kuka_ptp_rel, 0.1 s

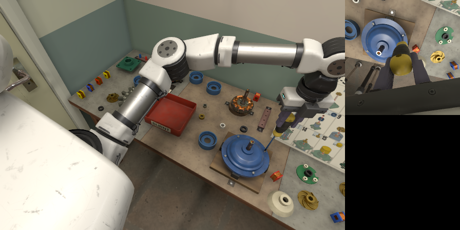R joints -1 112 86 77 68 100 -106, 672 -369 1036, -1 1 -100, 46 -89 -2, 30. Torso joints 573. Base. Camera 199 -266 1499, 54 34 -77, 53 -85 -1

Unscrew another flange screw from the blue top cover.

PTP_REL {A1 0.17, A2 -0.82, A3 -0.92, A4 -0.24, A5 0.87, A6 0.87, A7 11.98}
GRIP(20.3)
